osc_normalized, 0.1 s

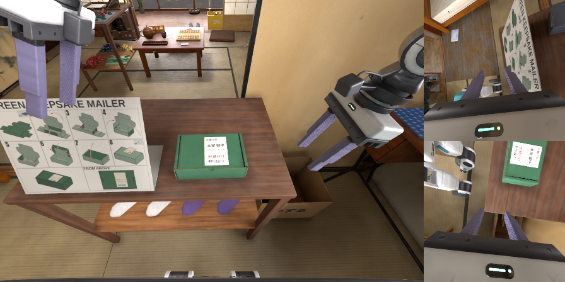R 395 -247 930, 2 21 -98, 100 3 3, 60. L 398 290 1085, -32 41 -85, 94 2 -34, 60. Base. Head 0 50. Camera 147 0 1276, 64 0 -77, 0 -100 0

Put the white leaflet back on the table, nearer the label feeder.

done
